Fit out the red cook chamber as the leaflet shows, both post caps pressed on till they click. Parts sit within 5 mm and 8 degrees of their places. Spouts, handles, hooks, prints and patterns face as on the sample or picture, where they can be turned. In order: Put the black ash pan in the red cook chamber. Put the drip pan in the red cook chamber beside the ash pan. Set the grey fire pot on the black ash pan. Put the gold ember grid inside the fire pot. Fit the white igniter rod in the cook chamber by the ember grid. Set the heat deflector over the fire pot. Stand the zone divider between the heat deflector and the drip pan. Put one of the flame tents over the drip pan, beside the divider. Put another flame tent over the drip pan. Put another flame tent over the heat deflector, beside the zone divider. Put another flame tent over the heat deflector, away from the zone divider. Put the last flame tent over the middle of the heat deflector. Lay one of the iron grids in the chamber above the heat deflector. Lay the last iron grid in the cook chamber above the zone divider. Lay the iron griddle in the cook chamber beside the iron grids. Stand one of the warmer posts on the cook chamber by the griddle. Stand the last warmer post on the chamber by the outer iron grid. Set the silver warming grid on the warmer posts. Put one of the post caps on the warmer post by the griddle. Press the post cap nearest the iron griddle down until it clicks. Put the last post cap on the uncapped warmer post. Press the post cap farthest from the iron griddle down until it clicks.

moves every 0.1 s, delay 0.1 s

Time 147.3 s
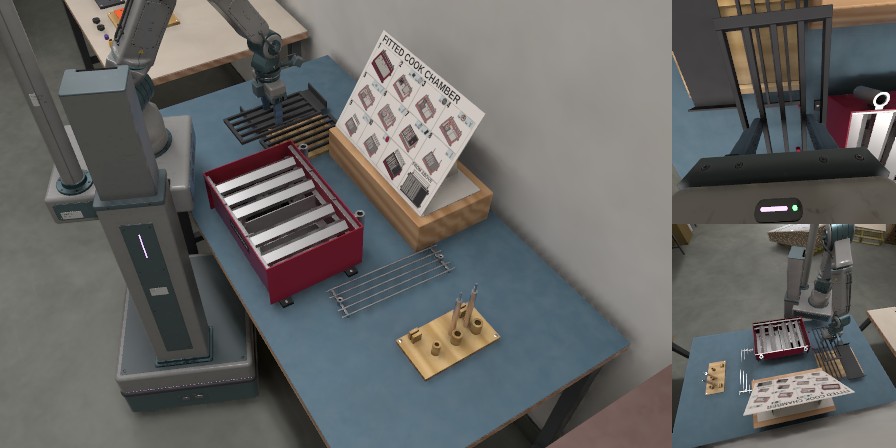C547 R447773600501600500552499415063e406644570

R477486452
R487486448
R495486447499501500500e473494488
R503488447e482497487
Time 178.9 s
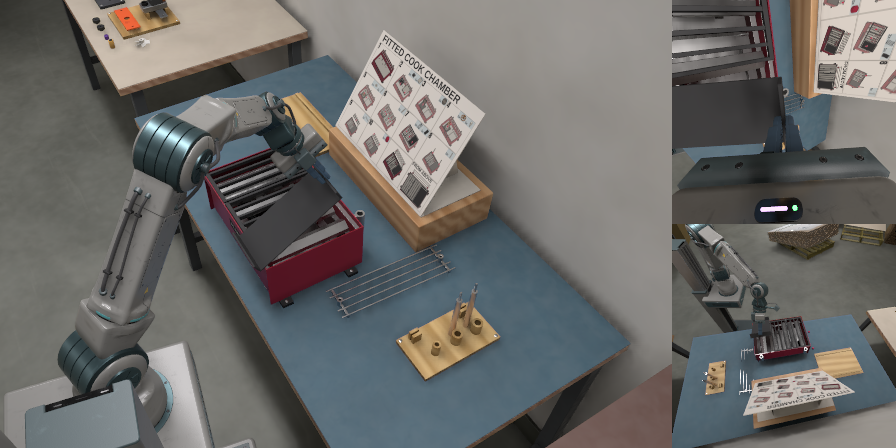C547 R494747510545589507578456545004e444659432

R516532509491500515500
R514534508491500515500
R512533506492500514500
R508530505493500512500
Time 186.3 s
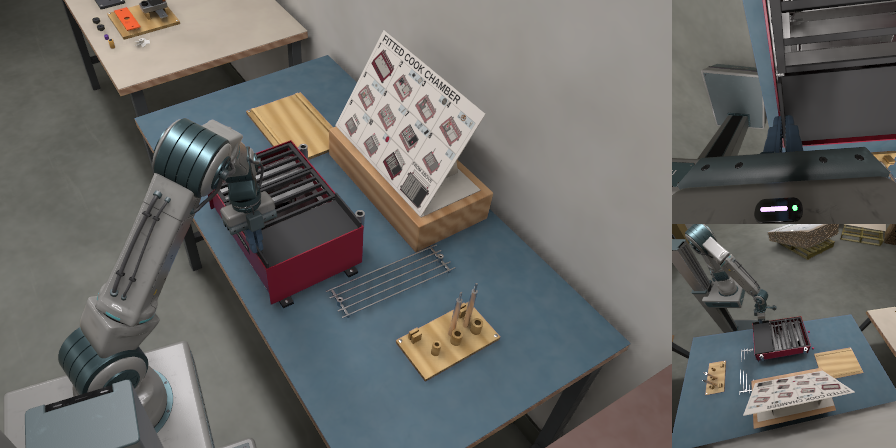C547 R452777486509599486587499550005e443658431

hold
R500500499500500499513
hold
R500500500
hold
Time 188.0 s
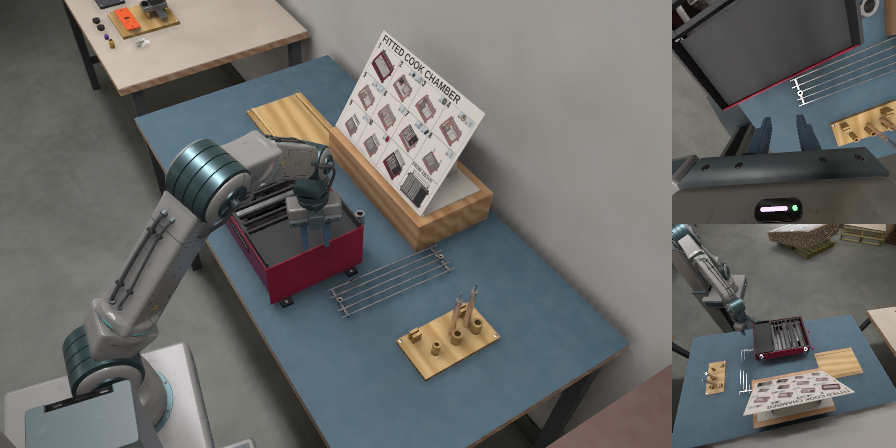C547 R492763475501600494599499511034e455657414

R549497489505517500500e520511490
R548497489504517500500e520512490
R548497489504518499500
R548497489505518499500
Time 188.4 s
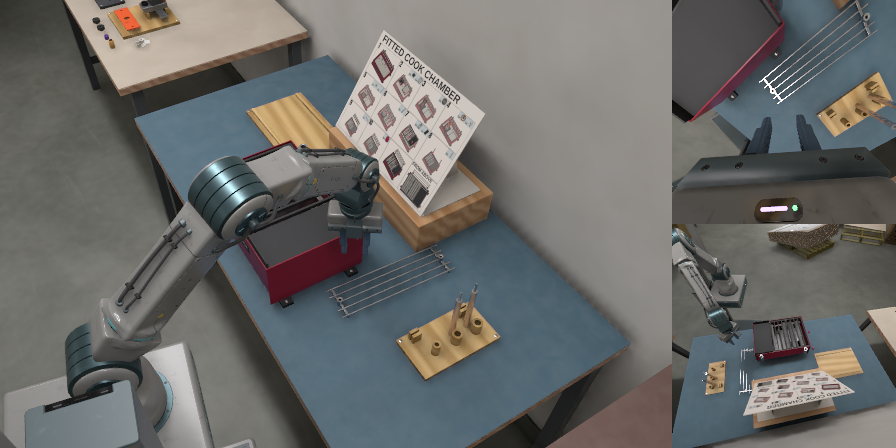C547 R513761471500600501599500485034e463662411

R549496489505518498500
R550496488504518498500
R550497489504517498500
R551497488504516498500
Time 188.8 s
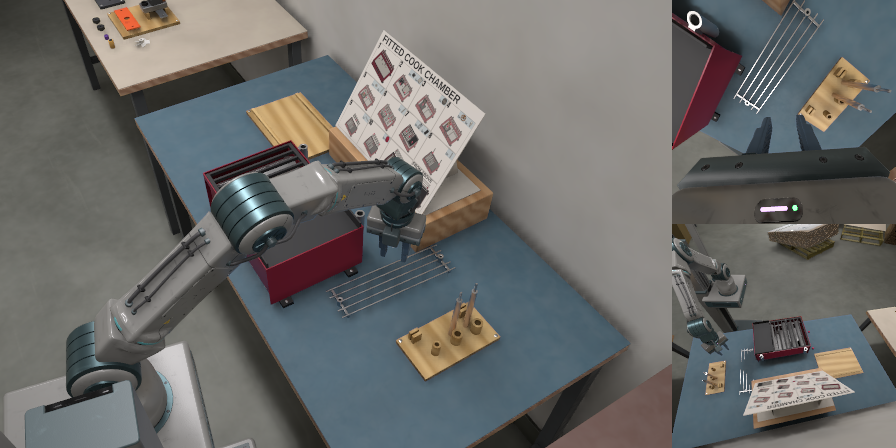C547 R534760465504600506591499459034e470669409

R552497487504516498500
R553498487504515497500
R552501487503514497500
R551505488502512497500
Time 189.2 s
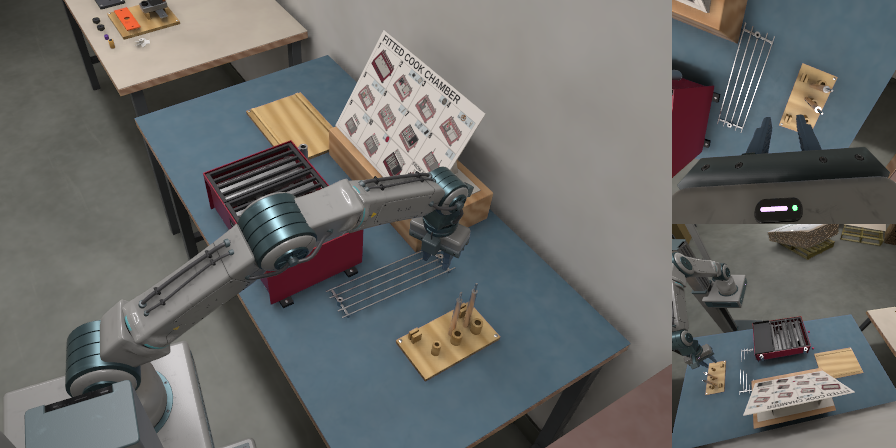C547 R557759460509599511579500439034e479682410

R543510490502510498500
R529515493502507498500
R516513496501504498500
R506506498
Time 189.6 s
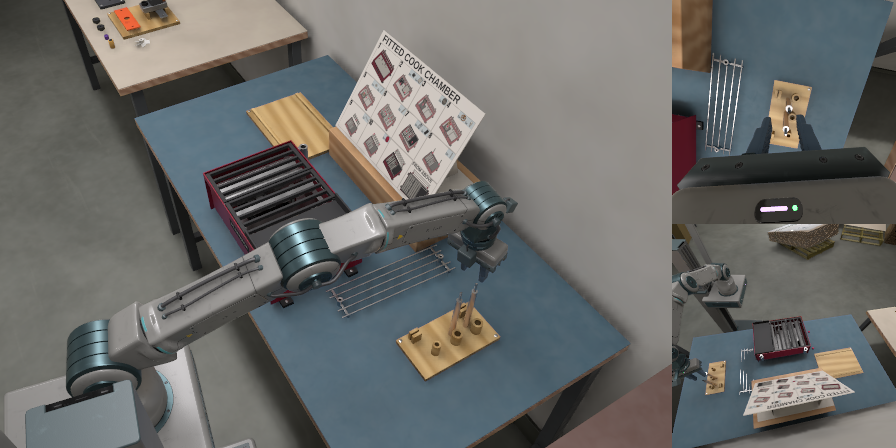C547 R572764456512599512571500429034e486695412

R501502500
R499500500500500500500
hold
hold
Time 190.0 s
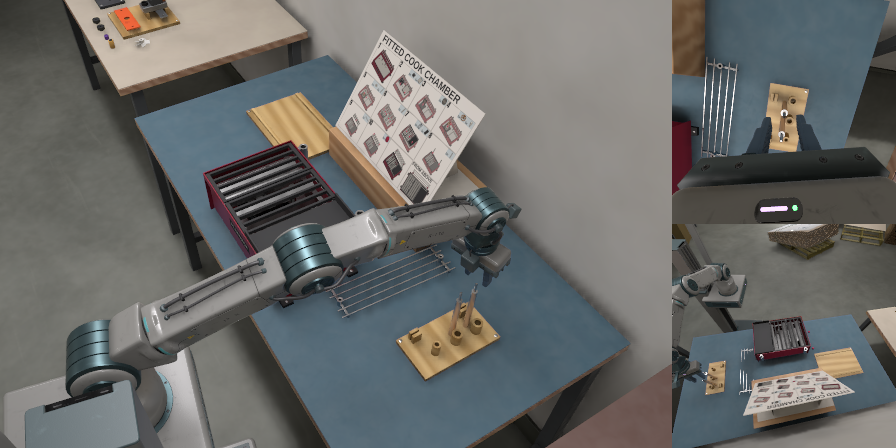C547 R573765456513598512570499429034e486696412

R501509501
R502519502
R501529502
R500532500
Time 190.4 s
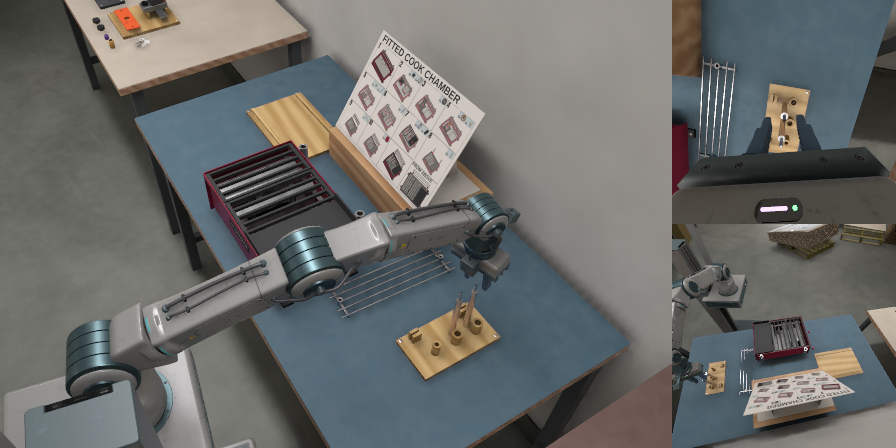C547 R574772456513598512570499429034e487699413

R500529499e506513497
R500523500
R500517500
R500512500
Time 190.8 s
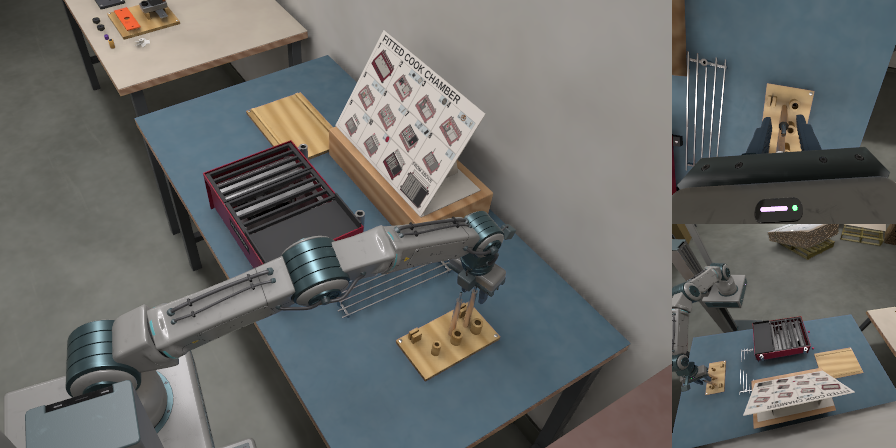C547 R574782456513598512570499429034e489704412

R500507500
hold
hold
R499499500500500500465
hold
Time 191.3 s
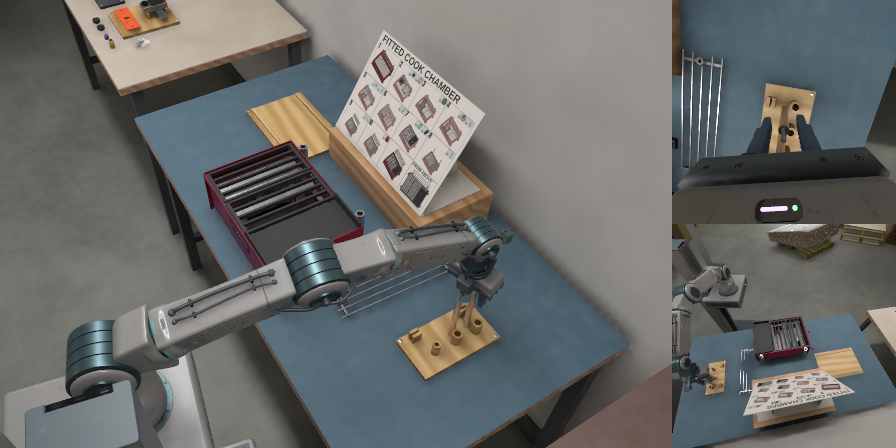C547 R574784456513598512570499429034e489705412

R500500500
hold
R500498500
R500488500
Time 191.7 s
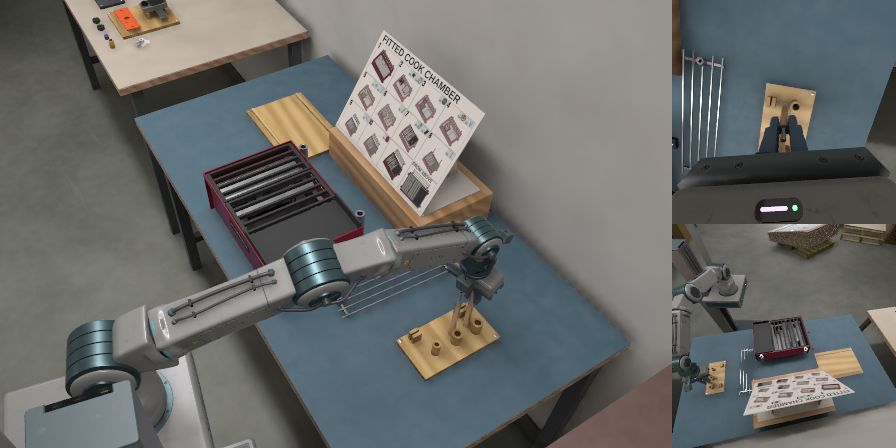C547 R573784456513598512570500429013e489705412

R499475502
R492463508
R483459516
R474462524
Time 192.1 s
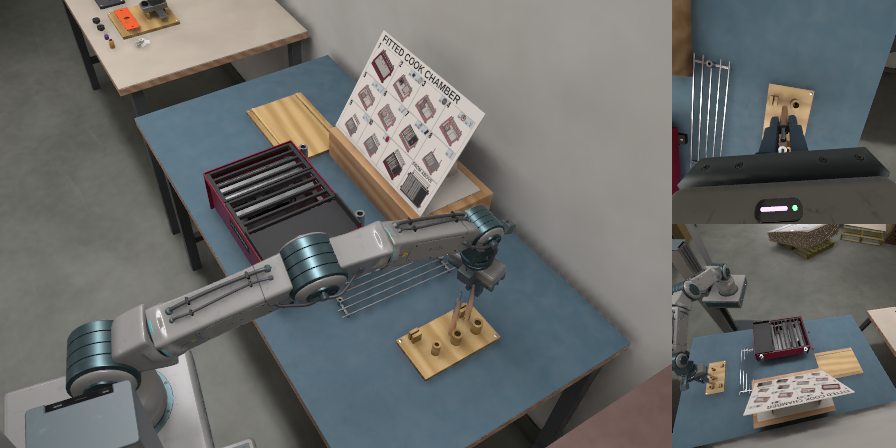C547 R571773459513598512570499429013e486696413

R469469530
R466476534
R464480534
R463483534
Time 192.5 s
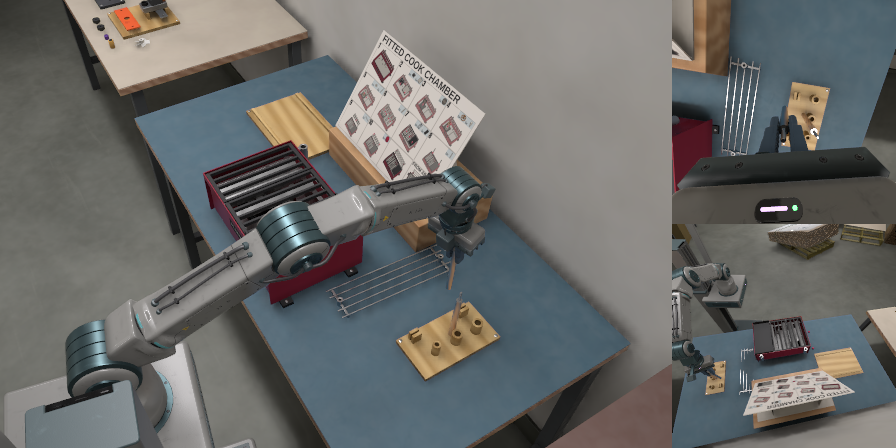C547 R558761472513598512570499429013e477683418

R463484535
R463485535
R463484535e482485512
R462484535e483488512
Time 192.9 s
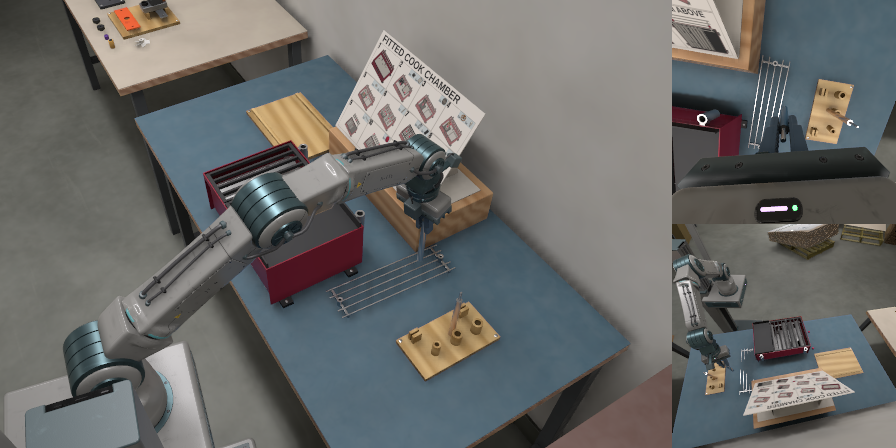C547 R542754487513598512570499429013e469676424

R462485535
R463485536
R463486535
R463487535
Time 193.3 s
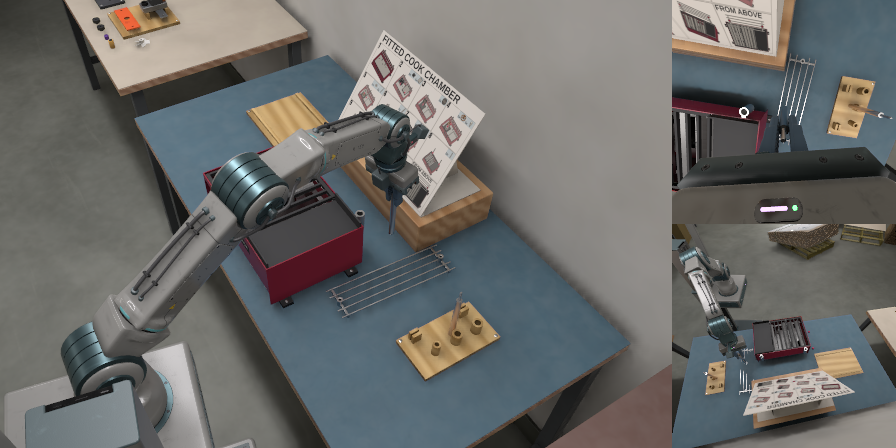C547 R527748502513598512570499429013e461672431

R465490533
R474499525
R484507515
R493507506
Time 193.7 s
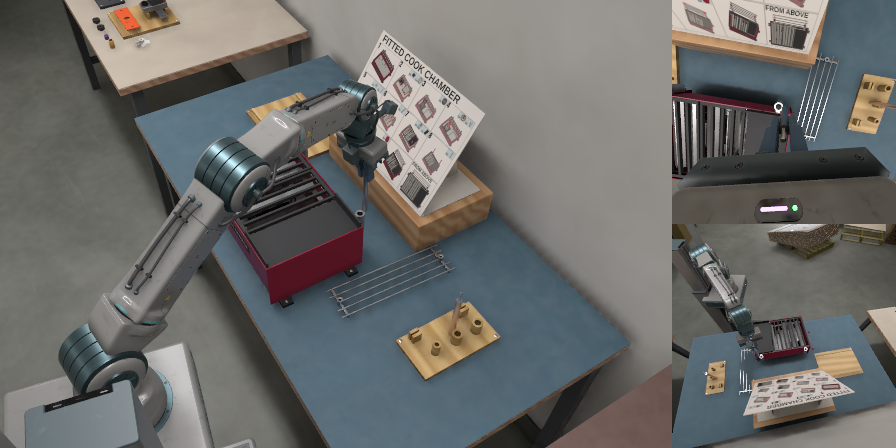C547 R513747515513598512570499429013e456672437

R498502502
hold
hold
R500503500
R500506500501500501500
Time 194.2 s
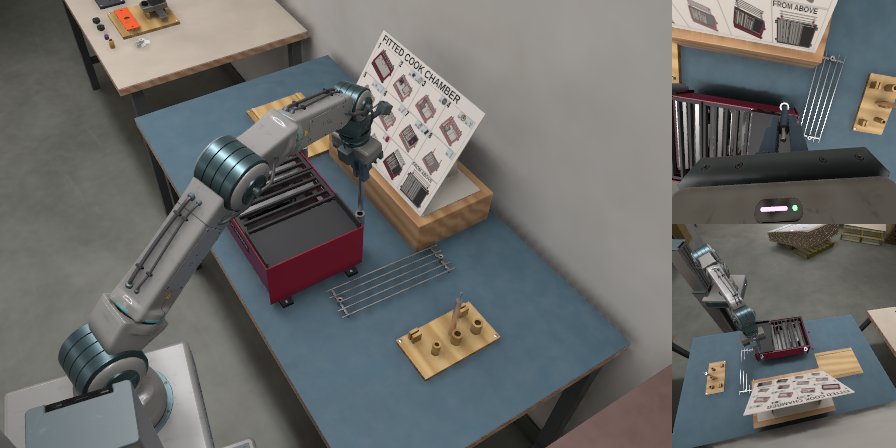C547 R513747515513598512570500429013e456672438

R500507500
R500507500
R499507500
R500507500
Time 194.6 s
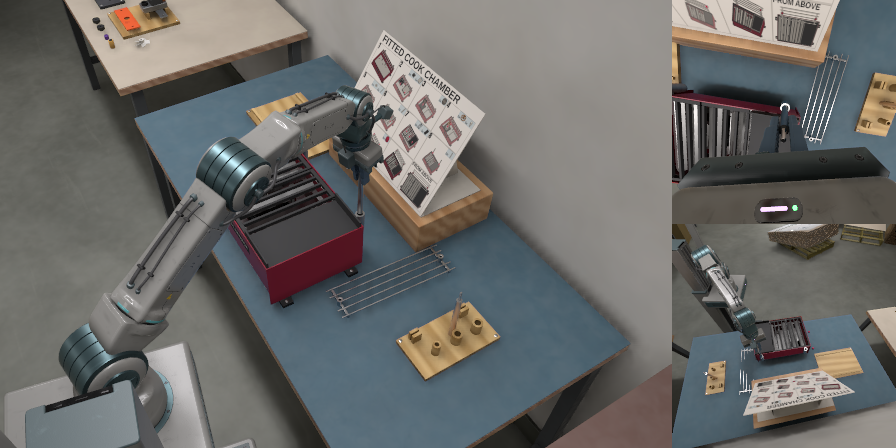C547 R513751515512598513570501429013e457673438

hold
hold
hold
R499506500
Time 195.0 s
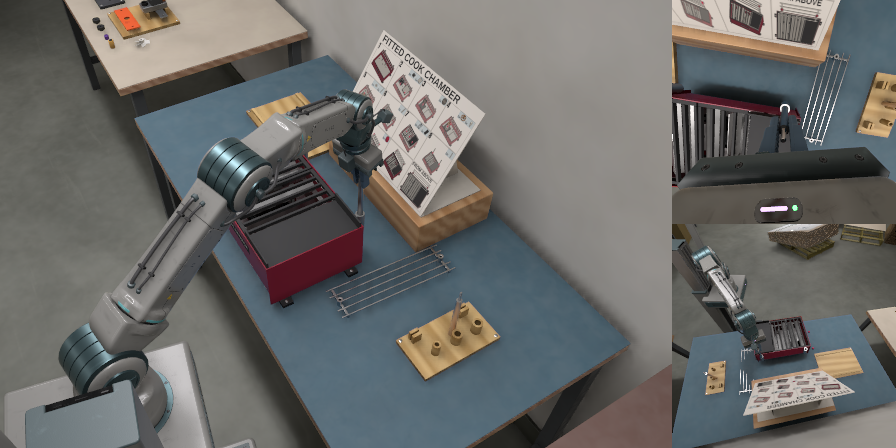C547 R513752515512598513570501429013e457674438

R499513500
R500517500
R500518499500500500500
R500516499
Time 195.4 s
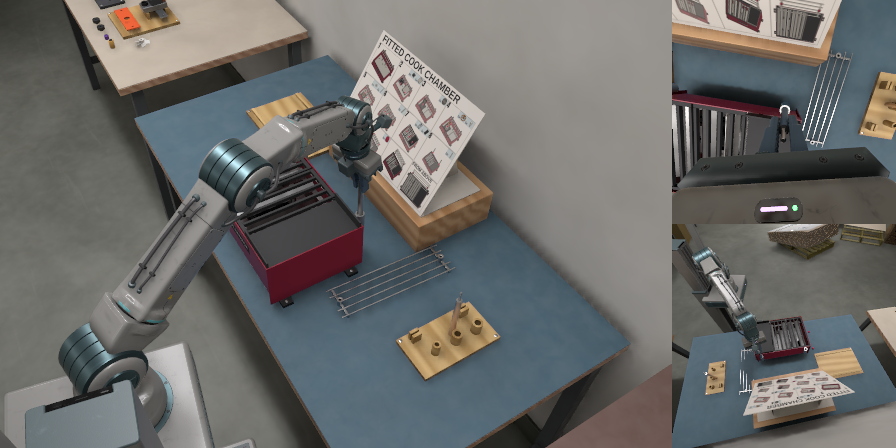C547 R513758515512598513570501429013e458675439

R500513500
R500507500
R499503500500500500514
hold
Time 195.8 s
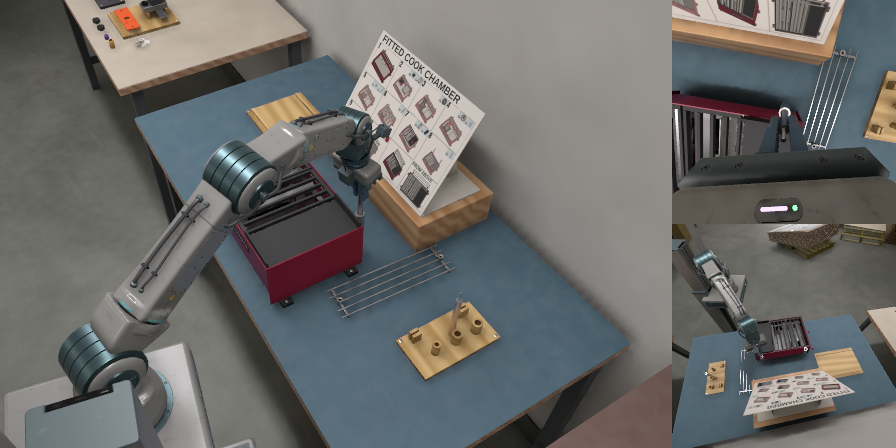C547 R513763515512598513570500429018e458676439

hold
hold
R500498499
R500490500
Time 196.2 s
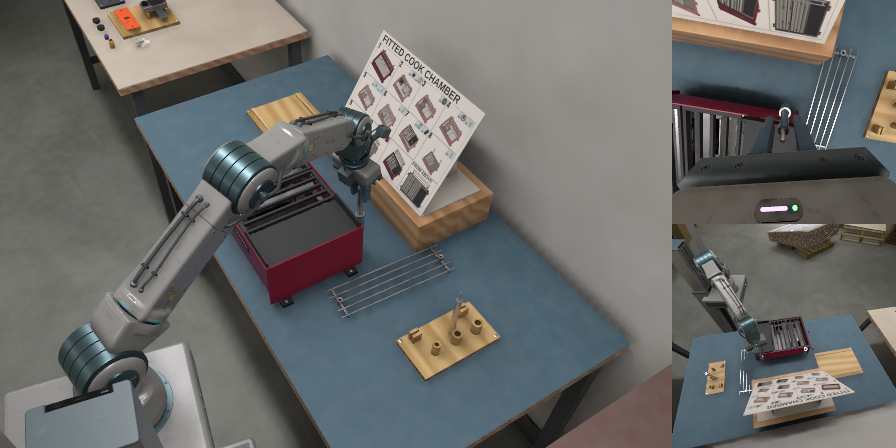C547 R513763515512598513570500429027e458676439

R501479501e500495496
R502467502e498494496
R504462504e498497499
R511470513e502512510
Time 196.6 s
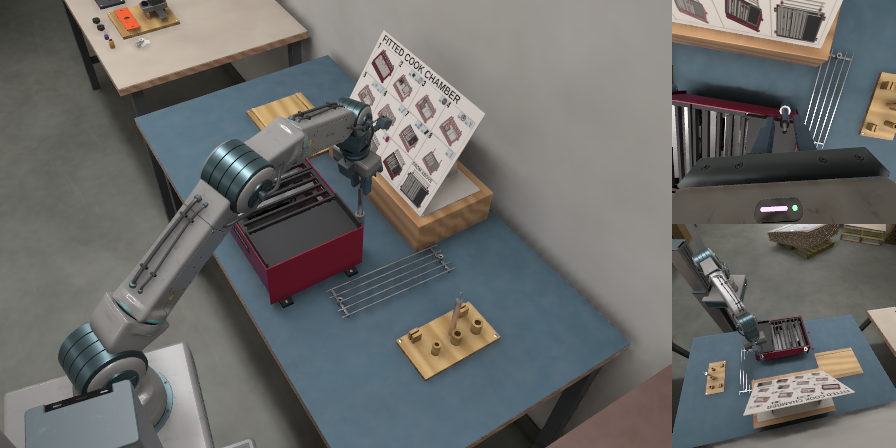C547 R513753516512598513570500429027e457674438

R518486521e508529522
R518511521e511536522
R513530515e510533517
R507532508e507522510
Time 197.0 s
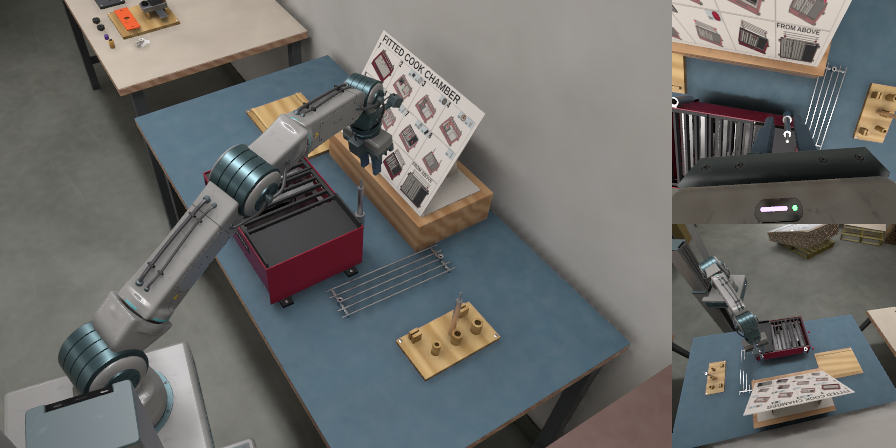C547 R520751523512599512570501429027e461687446

R503524503e504510505
R500512501e502503501
R499504500
R500500500
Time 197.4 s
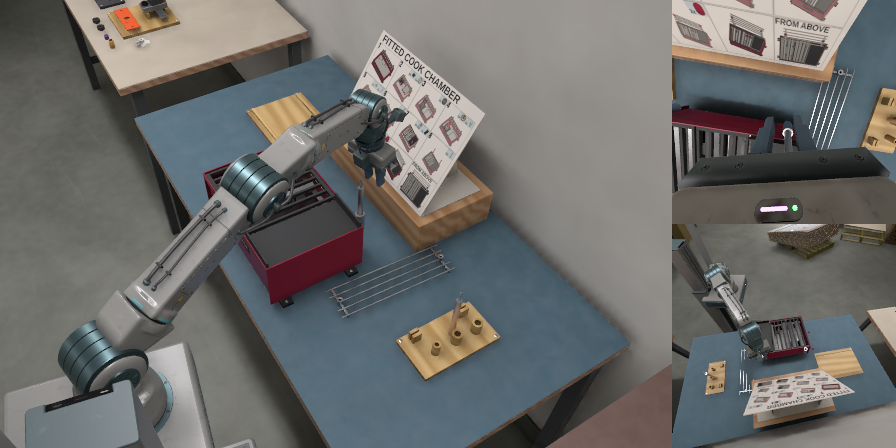C547 R521759525512598513570501429027e462690447

hold
hold
B501500499
B505500493
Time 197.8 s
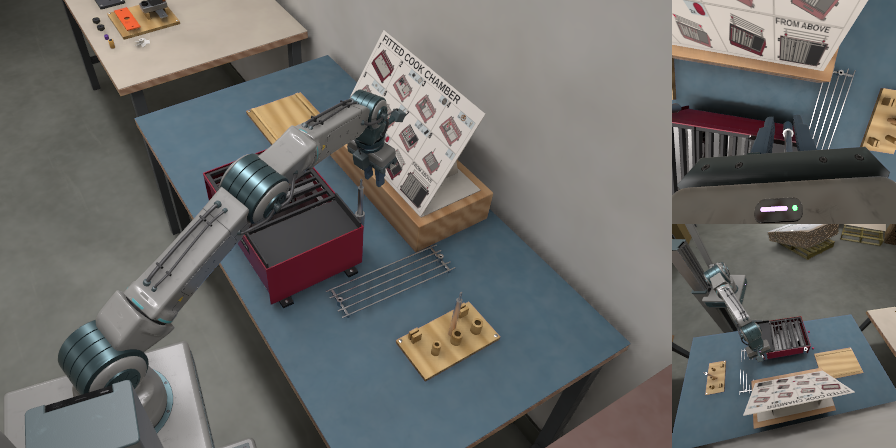C547 R521759525512598513570501429027e462690447

B514500480
R500500500 B524499464
R501501500 B534498450
B542498440
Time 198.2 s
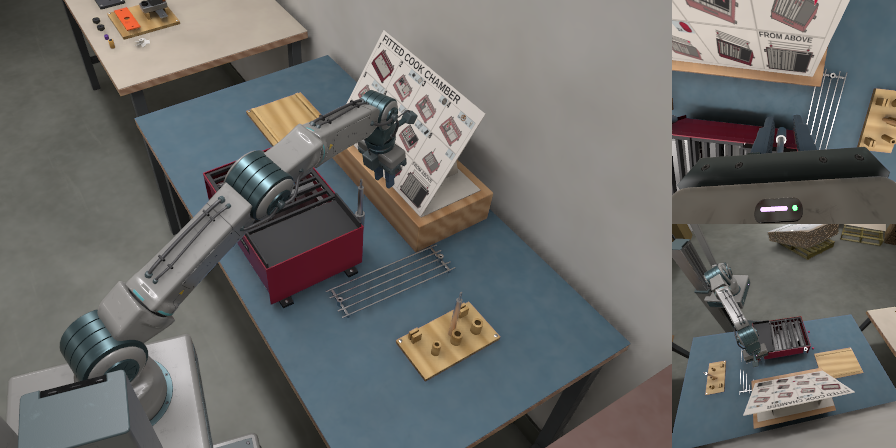C547 R535759521514598511562500421027e466690450

B548497434
R500500501 B551497428
B553496425
R501500499 B552496426
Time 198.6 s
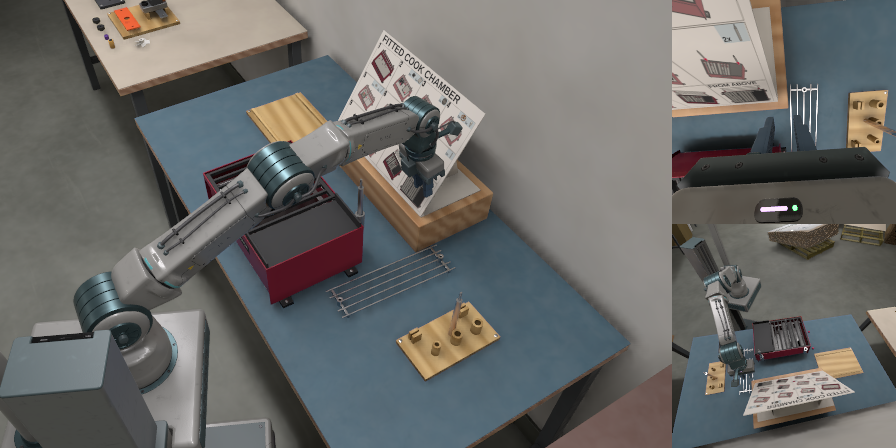C547 R559759511516598508543500410027e476690457

B549497430
B545497439
B539498447
B530498457
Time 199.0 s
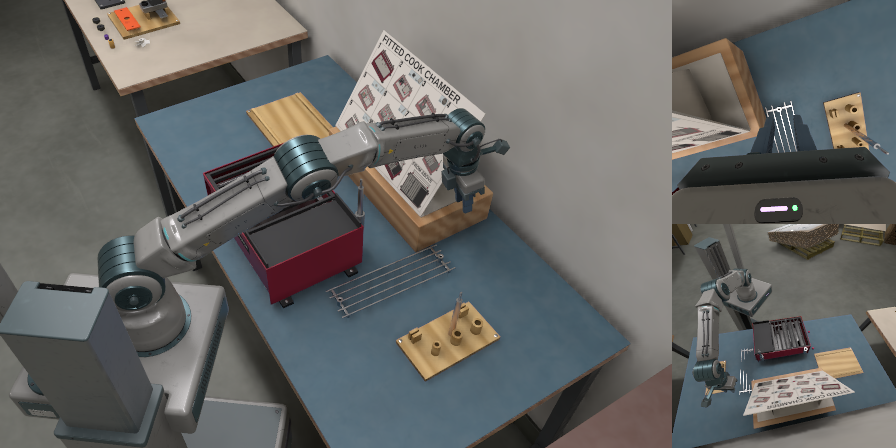C547 R576759500517598505527500404027e486690461

R499500500 B520499471
R499499500 B511499486
R499499502
hold
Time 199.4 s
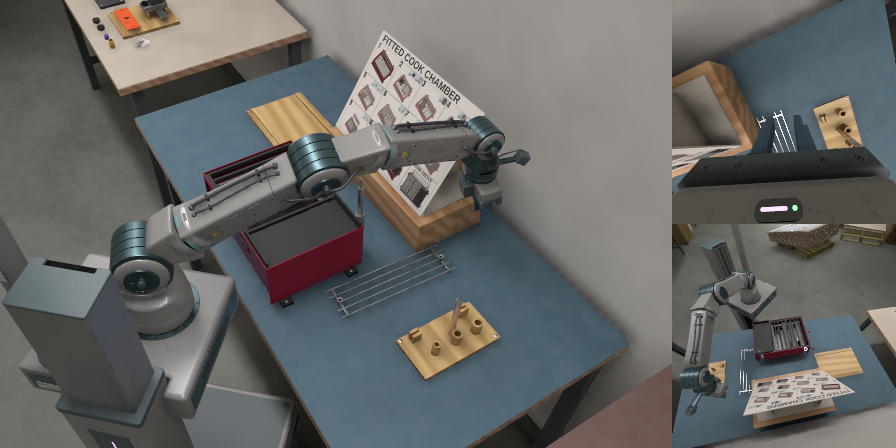C547 R580759498517598504523501403027e489690462

hold
hold
hold
R497497491 B500500500
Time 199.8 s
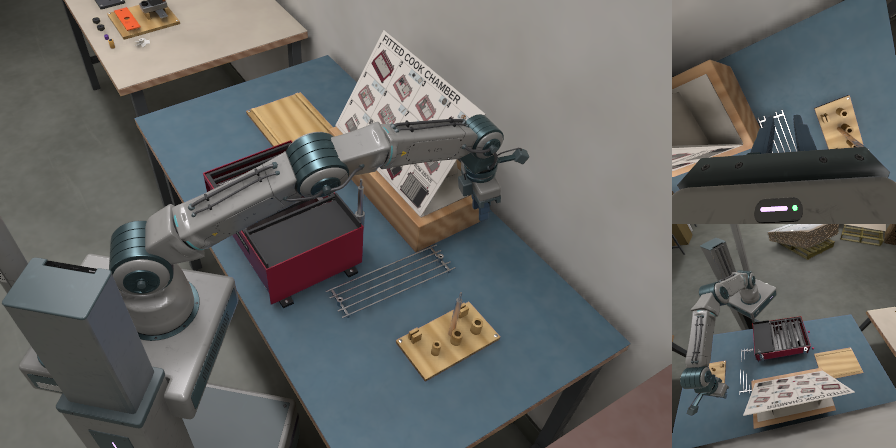C547 R580759498517598504523500403027e489690462

R493494481499500501508
R489495468499500503500
R487499460499499504500
R485503454499499505500
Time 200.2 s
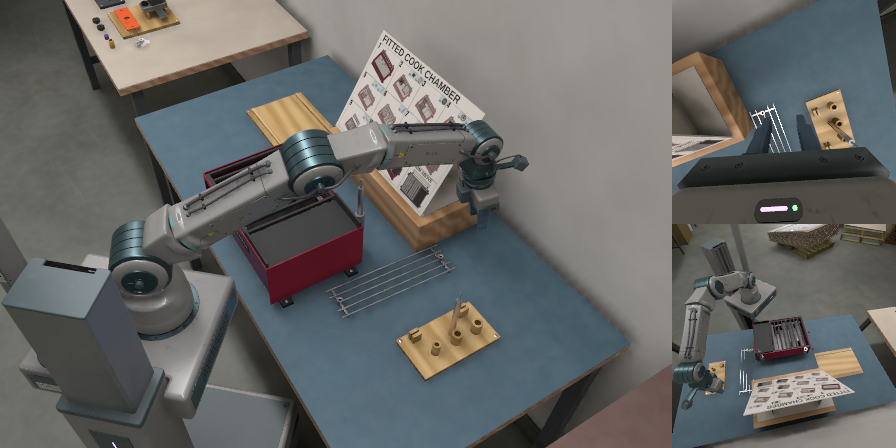C547 R576758486514599503524500403035e486683455

R484504453498499506500
R484505454498499506500
R485506454498499506500
R485508455498499505500
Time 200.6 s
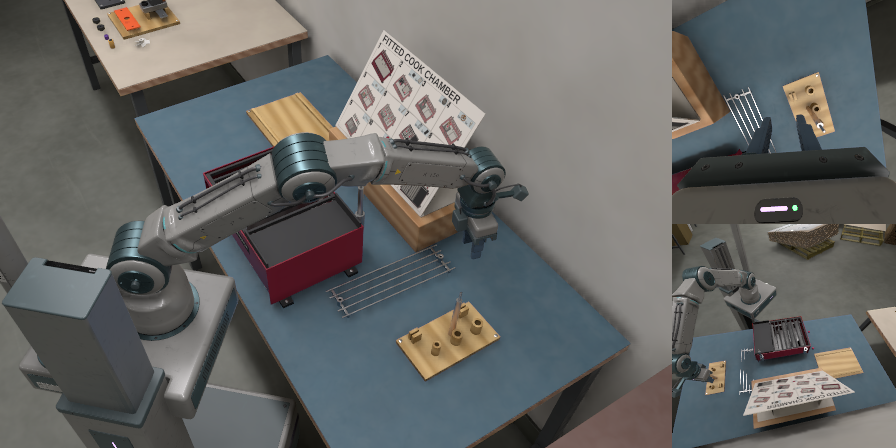C547 R568760463505600501525499403035e484677444

R486509458498499504500e496494477
R489510467499499503500
R493510477499500502500
R497506490
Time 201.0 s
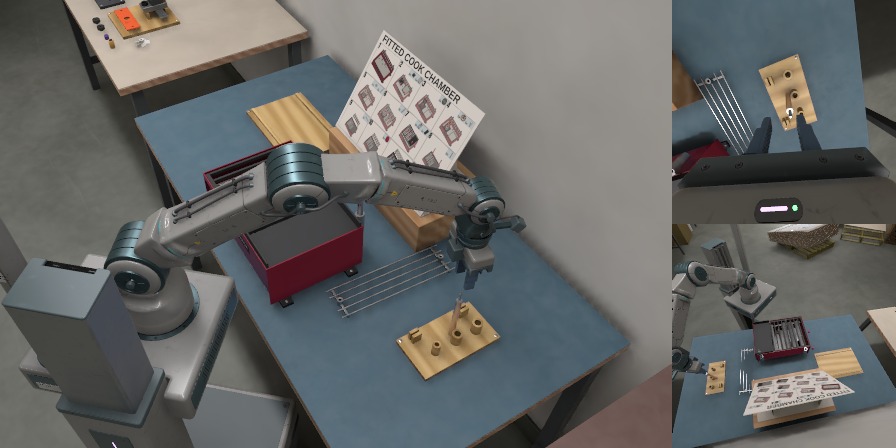C547 R564764451501600499526499403035e482675437

R499502498500500501500
hold
hold
R500509499
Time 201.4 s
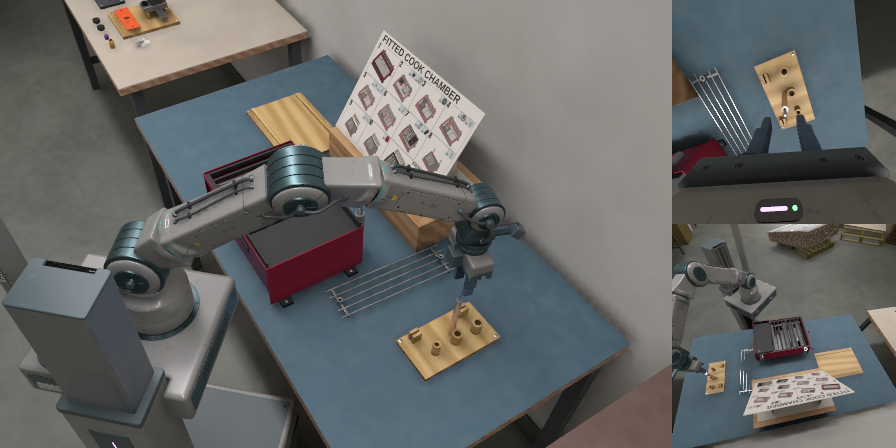C547 R564765451500600499526499403035e483676436

R499519498
R500529498
R500532499
R499530500
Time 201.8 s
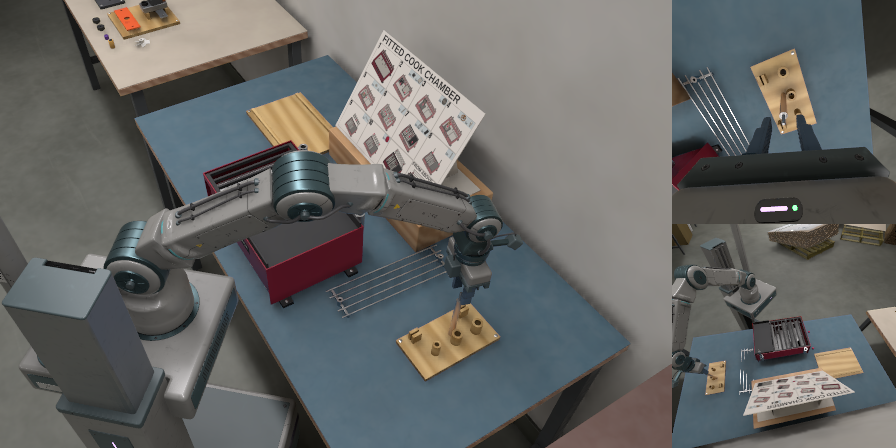C547 R564776450500600499526499403035e485680436

R499524500
R500518500
R500513500
R500506500
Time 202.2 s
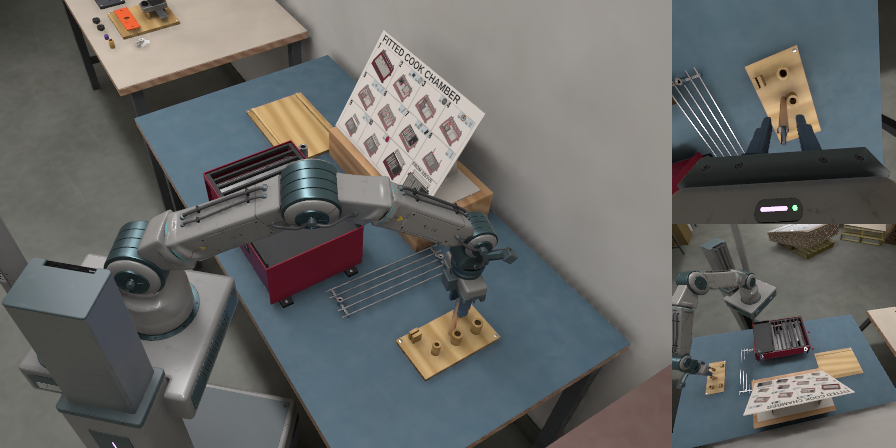C547 R564784450500600499526499403035e488683436

hold
R500500500
R500500500500500500465
hold
hold
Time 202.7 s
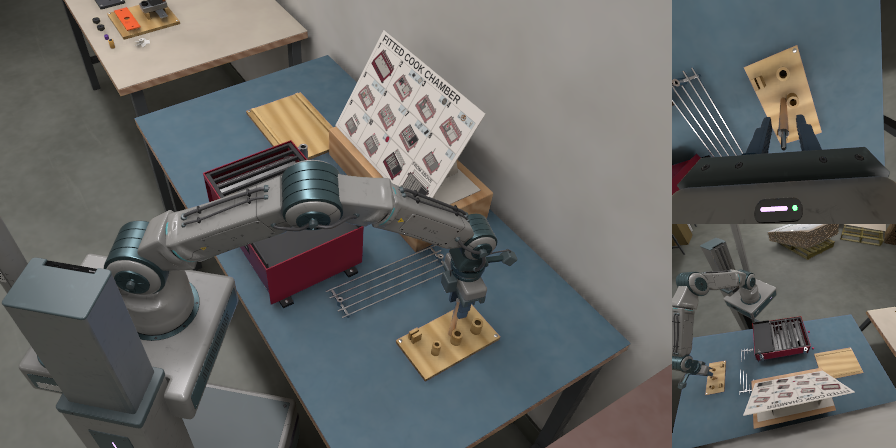C547 R564785450500600499526499403013e488684436

hold
R500493500
R499480501
R495470511500498500500
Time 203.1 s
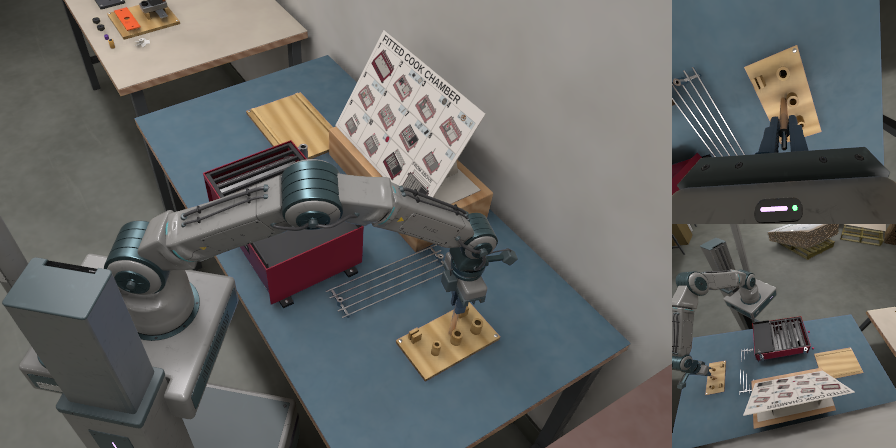C547 R564781450500600499526499403013e487682436

R487467526500496500500
R480472539500495500500
R476478546500494500500e485479516
R475484548500494500500e486483517
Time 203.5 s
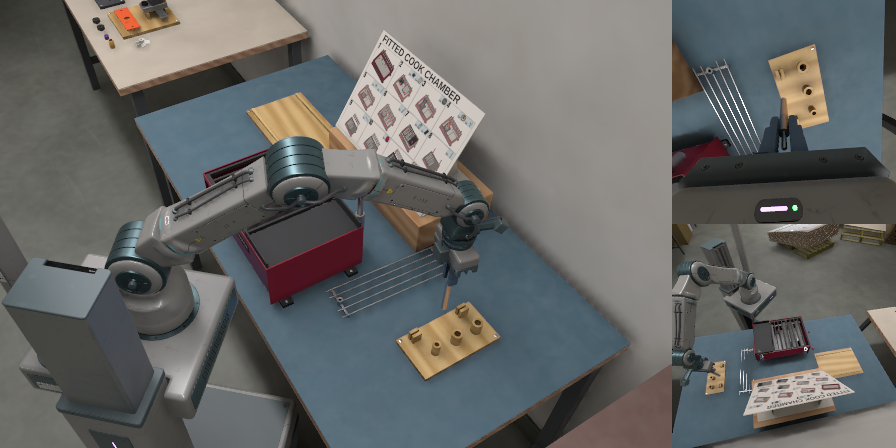C547 R556770465500600499533499406013e481673442

R475487549500493500500e487485519
R474488550500492500500e488487520
R473489549500492500500
R473489548500492500500
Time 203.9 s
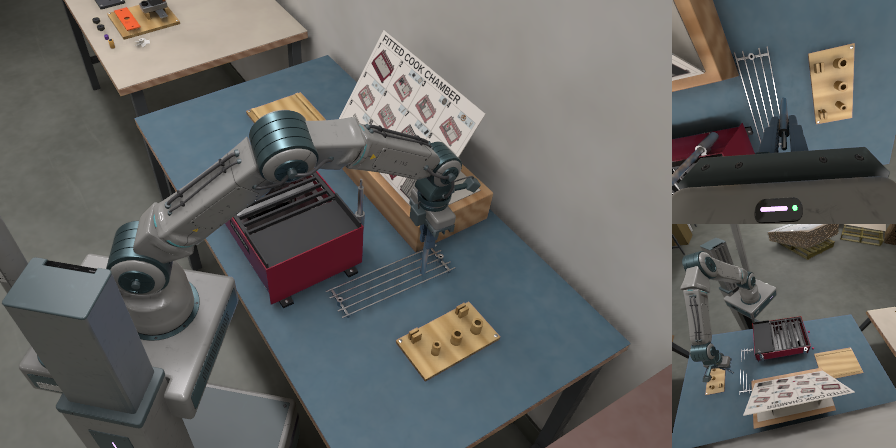C547 R545765486501600499543499410013e475667451

R472489548500491500500
R472489547500491500500
R471489547500490500500
R470489547500490500500
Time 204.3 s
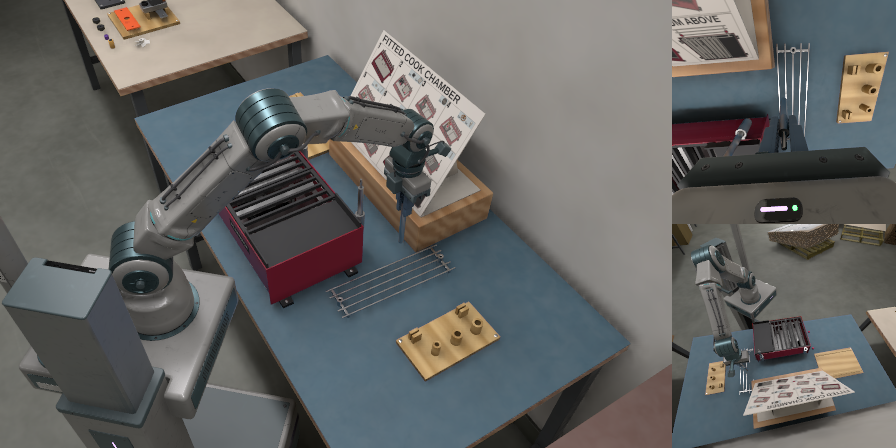C547 R534760506501600499555499416013e470663459

R469489546500490500500
R469489545500491500500
R468489545500491500500e492498516
R467489544500490500500e492499516
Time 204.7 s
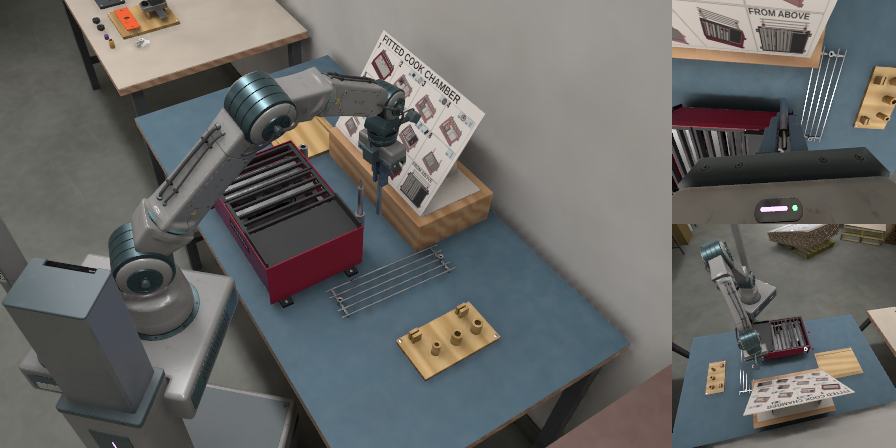C547 R520756526501600499566498425013e465661467

R467489543501490500500
R465489543501491501500
R464489542500491500500
R464489541500492500500
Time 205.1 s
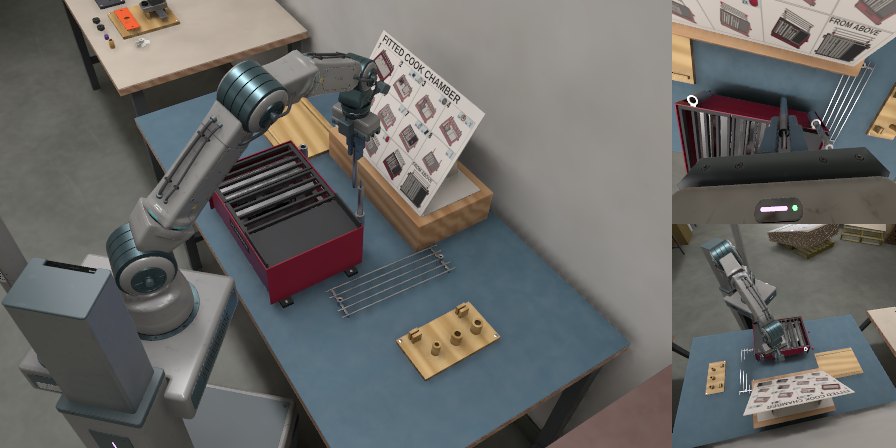C547 R506752544501600499576499435013e461661476

R463489541500492500500
R463489541500492500500
R463490541500493500500
R463491540500494500500
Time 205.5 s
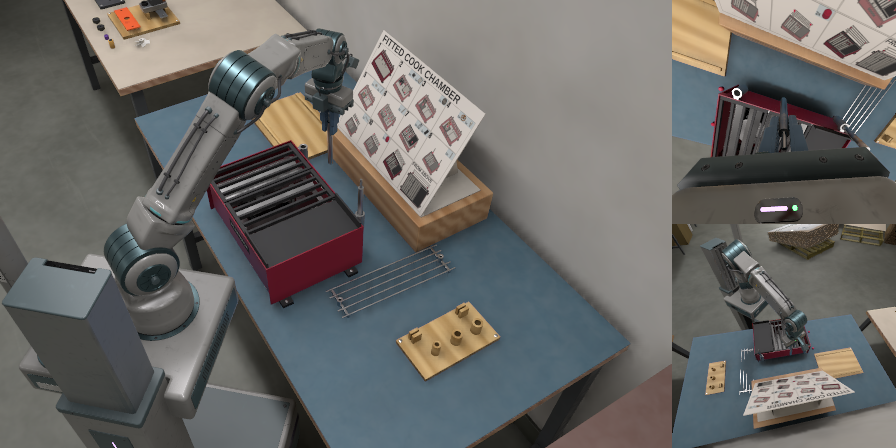C547 R490747562501600499583499444013e455663485

R463493540501494500500e491510524
R468498534501495500500e494511521
R478506523
R489509512500499500500
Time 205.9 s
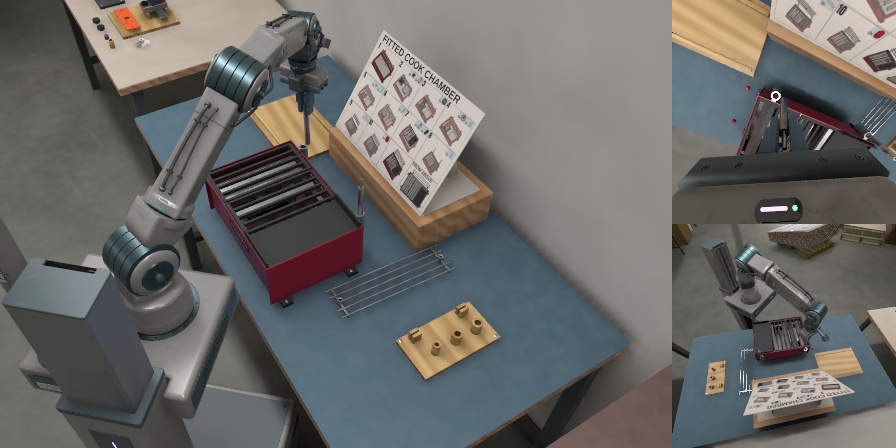C547 R477747576501600500586499450013e452667494

R496505504
hold
hold
hold
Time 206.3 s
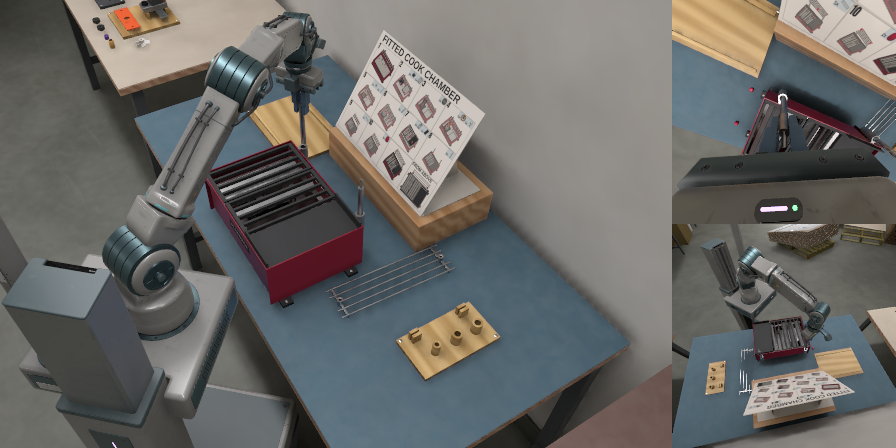C547 R476748577501600500587499450013e452668495

R500503501
R499506501500500501500
R499505500
hold
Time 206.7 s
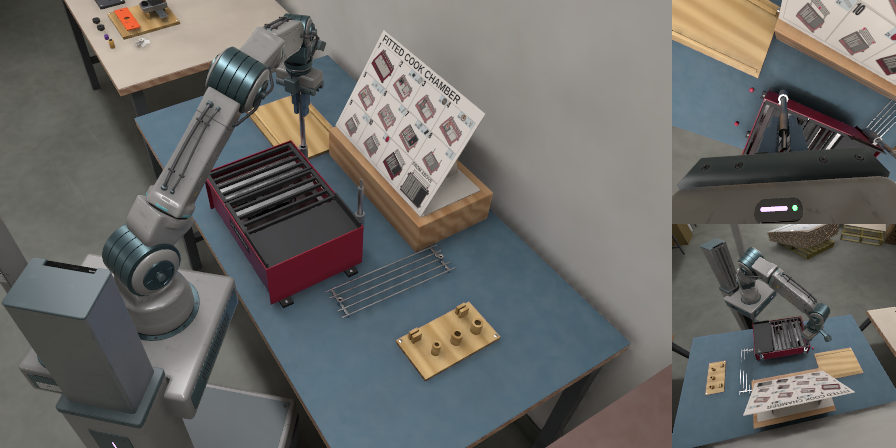C547 R475750578500600499587499450013e453669496

hold
hold
R500502501
R500505501
R500506500
